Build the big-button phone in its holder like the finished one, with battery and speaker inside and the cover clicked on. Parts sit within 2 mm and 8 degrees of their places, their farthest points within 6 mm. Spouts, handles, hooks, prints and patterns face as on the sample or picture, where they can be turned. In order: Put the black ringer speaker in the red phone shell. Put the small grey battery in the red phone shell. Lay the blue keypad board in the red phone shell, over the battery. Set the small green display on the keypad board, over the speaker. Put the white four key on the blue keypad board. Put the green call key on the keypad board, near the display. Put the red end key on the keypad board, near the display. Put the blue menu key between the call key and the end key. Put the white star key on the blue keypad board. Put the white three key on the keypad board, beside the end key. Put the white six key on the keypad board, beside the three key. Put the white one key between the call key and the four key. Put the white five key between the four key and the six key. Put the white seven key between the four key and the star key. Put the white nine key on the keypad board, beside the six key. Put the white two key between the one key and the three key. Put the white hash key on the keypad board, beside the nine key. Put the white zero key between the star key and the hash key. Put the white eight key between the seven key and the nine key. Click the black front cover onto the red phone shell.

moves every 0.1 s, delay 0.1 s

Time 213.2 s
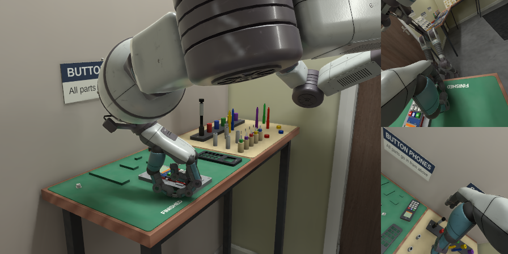C514 R521521517500600501413499549119t521486652i530630654m506630655e614543553 L492585414500600499401500511000t524456633i527429636m509446581e512495331

L501489502500497500500e501492496
L503489505500492500500
L505490509500483500500
L507491513500476500500
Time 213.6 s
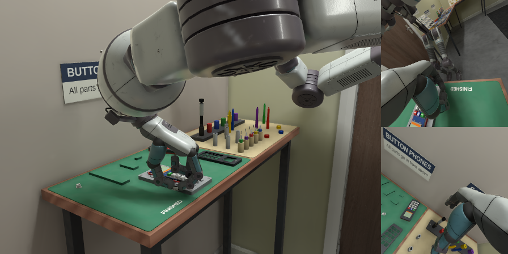C514 R521521517500600501413499549119t521486652i530630654m506630655e614543553 L492581416500600499400500504000t524456633i527429636m509445579e512493330

L508493516500470500500e508499483
L510495518501467500500e509497481
L510496518501466500500e510497479
L511497518501466500500e511499478
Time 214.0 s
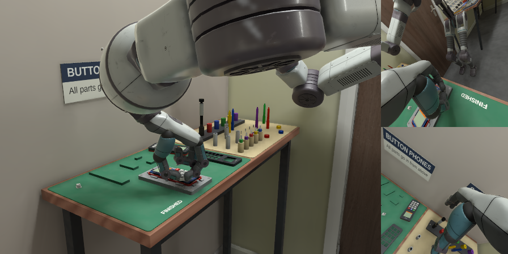C514 R521521517500600501413499549119t521486652i530630654m506630655e614543553 L496578422500600498407499463000t524456633i527429636m509445579e515492325

L509498519501466500500e512499477
L509499519502466500500e512497478
L509501516502470500500
L508501513501475500500
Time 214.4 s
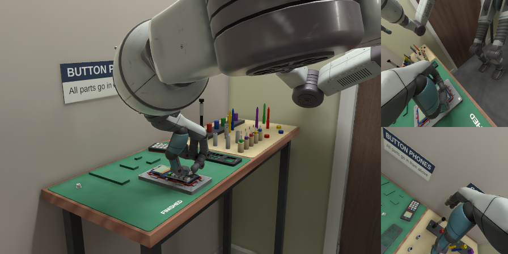C514 R521521517500600501413499549119t521486652i530630654m506630655e614543553 L500578430500600498434499425000t524456633i527429636m509445579e519491317

L506502510501482500500
L503502506501488500500
L501502503
hold
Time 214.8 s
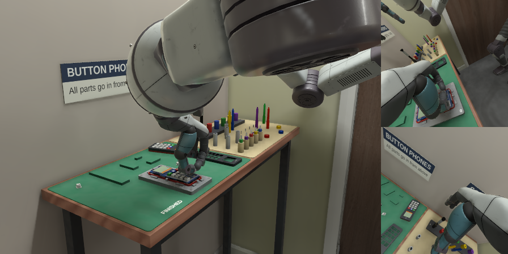C514 R521521517500600501413499549119t521486652i530630654m506630655e614543553 L502578433501600499453499412000t524456633i527429636m509445579e521491313

hold
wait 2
L501502501
L502505503
L502507503
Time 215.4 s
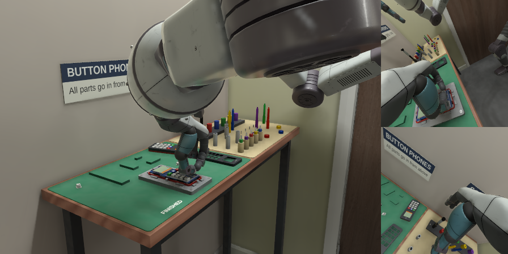C514 R521521517500600501413499549119t521486652i530630654m506630655e614543553 L502579433501600499453500412000t524456633i527429636m509445579e521491313

L501506502
L500505501
hold
L500502500
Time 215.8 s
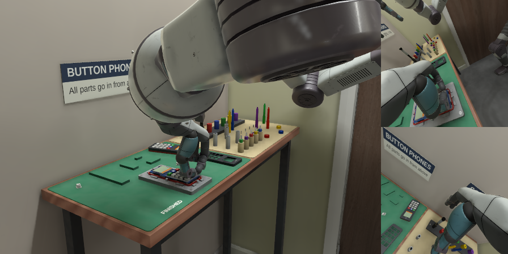C514 R521521517500600501413499549119t521486652i530630654m506630655e614543553 L502581434501600499453500412000t524456633i527429636m509445579e521492314

Lt501496498i500504498m500500499
Lt500499499i500501499m500500499
Lt500501500i500499500m500500501
Lm500500501
